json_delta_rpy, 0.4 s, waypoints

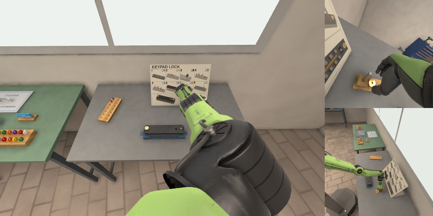R 335 -607 58, 0 0 -100, -89 -45 0, 37, tips 15 20 125, 24 73 125, 6 73 126, -10 40 66. Base. Head -46 52. Camera 103 -55 812, 43 -45 -78, -72 -70 0

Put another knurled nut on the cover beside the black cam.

{"arm": {"position": {"x": 0.1, "y": -0.9, "z": -34.8}, "rotation": {"roll": 0.1, "pitch": 0.0, "yaw": -0.1}, "thumb": {"thumb_x": 0.1, "thumb_y": 0.0, "thumb_z": 0.0}, "ring": {"ring_x": 0.0, "ring_y": 0.1, "ring_z": -0.6}}, "base": {"forward": 0.1, "left": 0.0, "turn_left": 0.0}}
